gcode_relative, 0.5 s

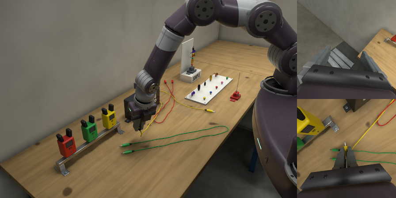R 533 -133 77, 24 -17 -95, -72 -69 -5, 11. L 301 422 231, 82 21 -53, 25 -97 0, 94. Base. Camera 288 582 622, 24 -84 -49, -97 -26 -2

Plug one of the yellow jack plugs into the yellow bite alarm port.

T1 G91 G1 X35.3 Y15.2 Z-4.7 A-4.8 B-0.6 C20.4 S0.0
T2 G91 G1 X0.1 Y0.3 Z-0.2
